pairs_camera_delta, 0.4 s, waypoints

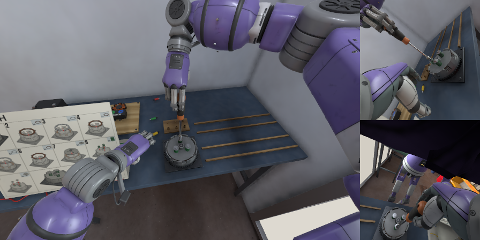R 1 -55 415, 0 68 74, -19 72 -66, 27, tips 15 26 124, 23 68 125, 6 68 125, -10 40 66. L -135 116 497, -8 31 95, -58 76 -30, 70, tips 15 -4 125, 21 -89 125, 4 -89 125, -12 -90 122. Base. Camera 539, 0 -68 -74

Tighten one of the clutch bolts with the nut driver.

R: position x=+1 y=+0 z=+0 rotation rx=+0.0 ry=+35.5 rz=+38.9 grip=-18 thumb thumb_x=+5 thumb_y=+40 thumb_z=-18 index index_x=-2 index_y=-21 index_z=-7 middle middle_x=-1 middle_y=-20 middle_z=-9 ring ring_x=+0 ring_y=+0 ring_z=-4 | L: position x=+1 y=+0 z=+0 grip=+1 thumb thumb_x=+0 thumb_y=-1 thumb_z=+0 index index_x=+0 index_y=+0 index_z=+0 middle middle_x=+0 middle_y=-1 middle_z=+0 ring ring_x=+0 ring_y=+0 ring_z=+0 | base forward=+0 left=+0 turn_left=+0.0
